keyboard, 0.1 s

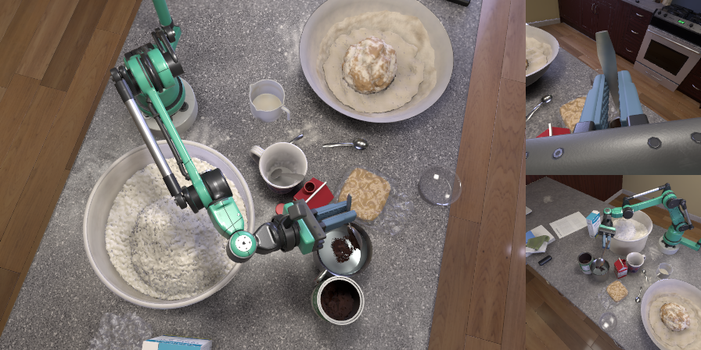R 130 690 144, 91 23 34, 40 -36 -84, 10. Camera 959, 0 96 29, 100 0 0

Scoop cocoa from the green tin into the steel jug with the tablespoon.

> a7 s9 i4 l3 x10
